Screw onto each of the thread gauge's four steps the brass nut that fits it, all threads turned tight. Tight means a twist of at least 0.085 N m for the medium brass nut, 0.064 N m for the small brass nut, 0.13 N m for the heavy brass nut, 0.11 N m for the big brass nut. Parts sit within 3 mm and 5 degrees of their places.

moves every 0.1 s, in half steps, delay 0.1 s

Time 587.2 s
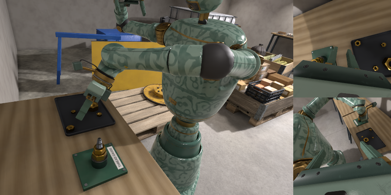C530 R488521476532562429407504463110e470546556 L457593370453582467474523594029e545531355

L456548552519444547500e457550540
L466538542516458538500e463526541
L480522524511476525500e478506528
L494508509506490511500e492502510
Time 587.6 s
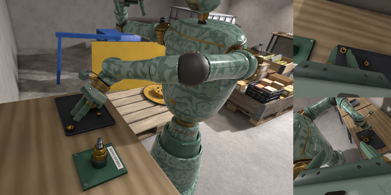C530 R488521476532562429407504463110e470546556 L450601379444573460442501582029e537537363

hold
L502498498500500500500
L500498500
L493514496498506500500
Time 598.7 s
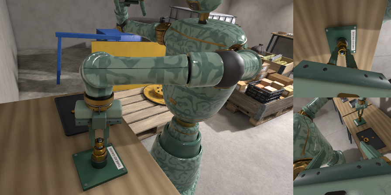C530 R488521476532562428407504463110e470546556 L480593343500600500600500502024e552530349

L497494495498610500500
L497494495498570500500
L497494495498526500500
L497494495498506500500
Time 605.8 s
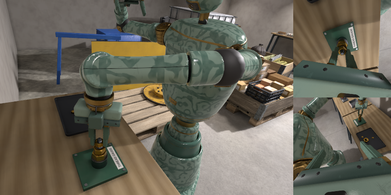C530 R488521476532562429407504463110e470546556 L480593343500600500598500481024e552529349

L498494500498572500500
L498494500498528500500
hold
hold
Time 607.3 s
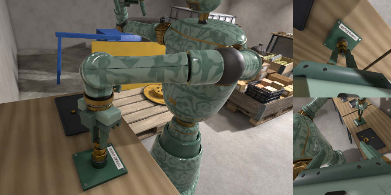C530 R488521476532562429407504463110e470546556 L480593343500600500583500444036e552528349

L500496500500438500500
L502498500500406502500
L502500500500390502500
L502500500500386502500
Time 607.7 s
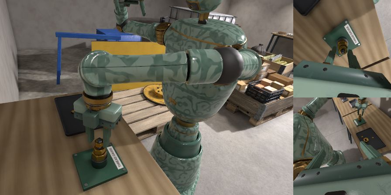C530 R488521476532562429407504463110e470546556 L480592342500600500600500493036e552529349

L500500500500388502500
L500500500500386502500
L502498500500384502500
L502498500500386502500
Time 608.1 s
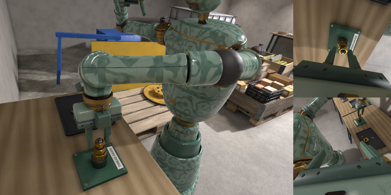C530 R488521476532562429407504463110e470546556 L480592342500600500572500569036e552530349

L502498500500386502500
L500500500500386502500
L500500500500384502500
L502500500500384502500
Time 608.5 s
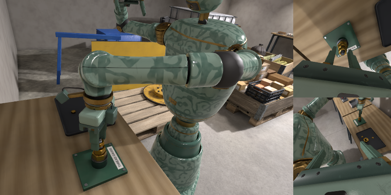C530 R488521476532562429407504463110e470546556 L480592342500600500497500600036e552531349

L502498500500386500500
L502498500500386500500
L500500502500386502500
L500500502500386502500
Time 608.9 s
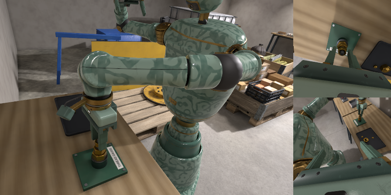C530 R488521476532562429407504463110e470546556 L480592342500600500424500565036e552532348

L502500500500384502500
L502498500500384500500
L502500500500388500500
L500500500498388502500
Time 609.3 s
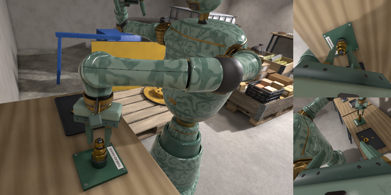C530 R488521476532562429407504463110e470546556 L480592342500600501401500487036e552534348

L500498500498386502500
L502498500500386502500
L502500502500386502500
L502500500500392500500
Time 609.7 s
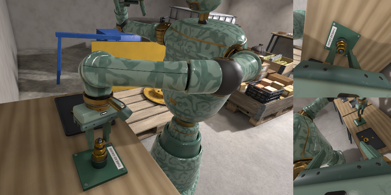C530 R488521476532562429407504463110e470546556 L480592342499600500443500418036e553535347

L500498502500420500500
L500498500500454500481
hold
L500500498500500502500
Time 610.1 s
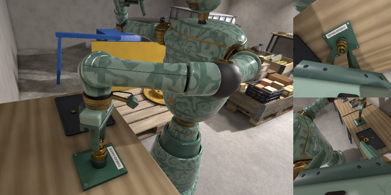C530 R488521476532562429407504463110e470546556 L480592343500600500490500401024e552536348

L500500498500524500500
L500500498500548500492
L500500498500578500500
L500500498500602500500
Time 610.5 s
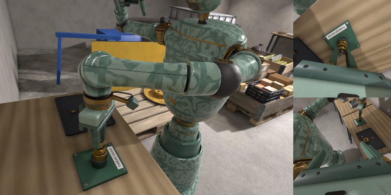C530 R488521476532562428407504463110e470546556 L480592343500600500467500405024e552536347

L500500498500614500500
L501500496500614498500
L501500496500616498500
L499498496500618498500
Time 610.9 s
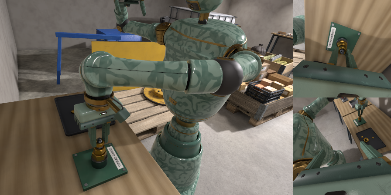C530 R488521476532562428407504463110e470546556 L480592343500600501409500458024e552534348

L499498496498616500500
L499498496498618500500
L499498496498616500500
L497498495498616500500
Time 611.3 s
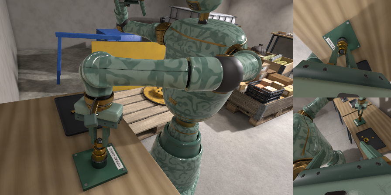C530 R488521476532562429407504462110e470546556 L480592343500600501405500530024e552533348

L497498495498616500500
L497498495498616500500
L497498495500618500500
L497498497500618500500
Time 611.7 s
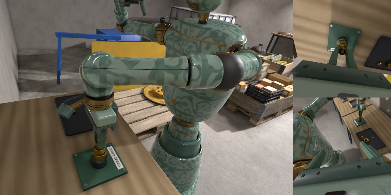C530 R488521476532562429407504462110e470546556 L481593343500600501467500595024e552531348

L497498497498616500500
L497498497500616500500
L497498497500616498500
L496498499500618498500
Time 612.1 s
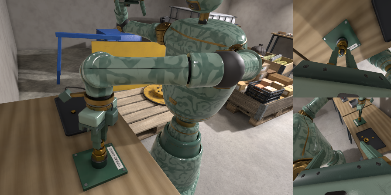C530 R488521476532562429407504462110e470546556 L481593343500600500549500587024e552530349

L496498499500618500500
L496498499500616500500
L496498499500616498500
L496496499500616498500
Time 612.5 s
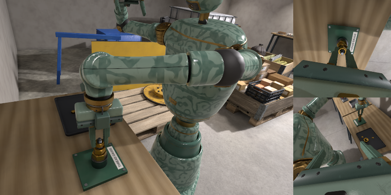C530 R488521476532562429407504462110e470546556 L480593343500600500597500522024e552529349

L498496500500618498500
L498496500500608498500
L498496500500570500500
L498496500498528500500
